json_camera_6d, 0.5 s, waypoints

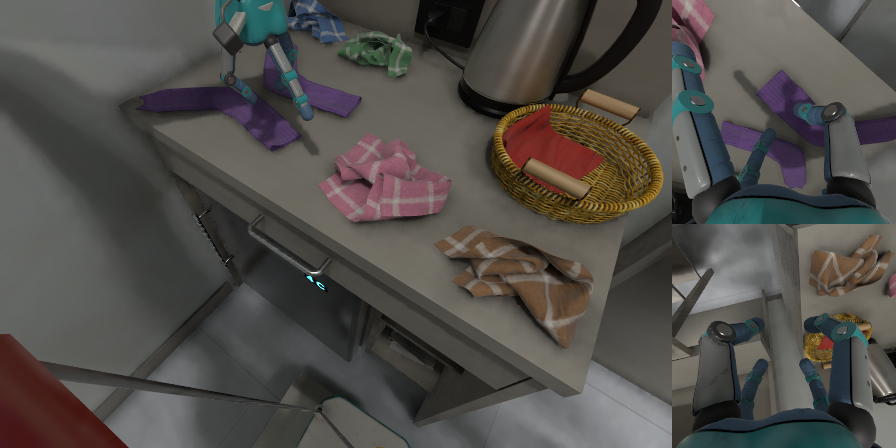R 317 50 184, 11 28 95, 2 -96 28, 59, tips 0 -36 123, 37 0 123, 0 36 123, -37 0 123. L -98 -189 447, 0 58 82, -76 53 -38, 32, tips 0 23 123, 96 0 108, 0 -22 123, -96 0 108. Base. Head 31 54. Camera 464, 0 -58 -81
{"right": {"position": [0.317, 0.050, 0.184], "rotation": [-0.994, 0.013, 0.107, 0.017, -0.960, 0.280], "gripper": 0.059, "thumb": [0.000, -0.036, 0.123], "index": [0.037, 0.000, 0.123], "middle": [0.000, 0.036, 0.123], "ring": [-0.037, 0.000, 0.123]}, "left": {"position": [-0.098, -0.189, 0.447], "rotation": [0.654, 0.619, -0.436, -0.757, 0.533, -0.379], "gripper": 0.032, "thumb": [0.000, 0.023, 0.123], "index": [0.096, 0.000, 0.108], "middle": [0.000, -0.022, 0.123], "ring": [-0.096, 0.000, 0.108]}, "base": [0.000, 0.000, 0.000], "head": [0.548, 0.951]}

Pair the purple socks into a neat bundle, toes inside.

{"right": {"position": [0.317, 0.051, 0.185], "rotation": [-0.994, 0.013, 0.107, 0.018, -0.960, 0.280], "gripper": 0.059, "thumb": [0.000, -0.036, 0.123], "index": [0.037, 0.000, 0.123], "middle": [0.000, 0.036, 0.123], "ring": [-0.037, 0.000, 0.123]}, "left": {"position": [-0.129, -0.208, 0.494], "rotation": [0.653, 0.619, -0.436, -0.757, 0.532, -0.379], "gripper": 0.032, "thumb": [0.000, 0.023, 0.123], "index": [0.096, 0.000, 0.108], "middle": [0.000, -0.023, 0.123], "ring": [-0.096, 0.000, 0.108]}, "base": [0.000, 0.000, 0.000], "head": [0.548, 0.951]}
